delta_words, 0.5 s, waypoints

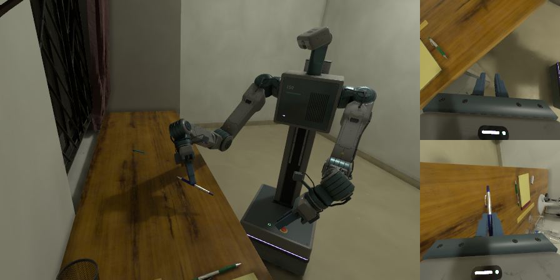R -33 492 733, 30 71 -64, 10 -69 -71, 9. L 258 535 586, -61 79 9, 44 24 87, 19. Camera 1338, 3 40 91, 100 -6 0

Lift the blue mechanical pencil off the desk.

R right 43 down 18 near 58 tipaway 13 cw 14 tipright 31 close 9 L left 120 up 34 away 19 tipnear 1 cw 6 tipleft 8
